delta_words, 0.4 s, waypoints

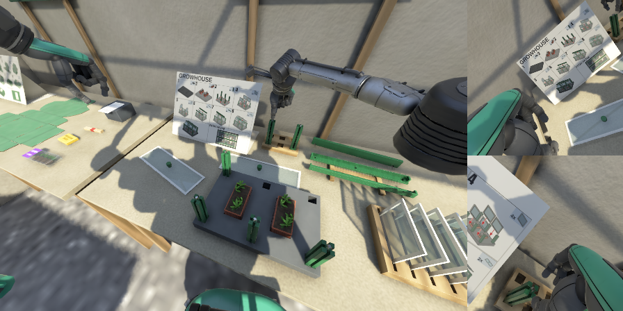R 158 315 563, 0 100 0, 37 0 93, 19, tips 15 23 124, 15 70 125, 6 44 74, -10 40 66, -22 39 59. L -384 174 423, 0 100 0, -45 0 -89, 19, tips 15 -23 124, 15 -70 125, 7 -44 74, -10 -40 66, -21 -39 59. Base. Head 7 37. Camera 492, -1 70 72, 100 2 0

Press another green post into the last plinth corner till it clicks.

R left 2 down 22 open 1t500499500i500500500m501500499r500500500l500500500 L right 0 tipaway 0 close 1t500500499i500500500m500500500r500500500l501501500 B500500500
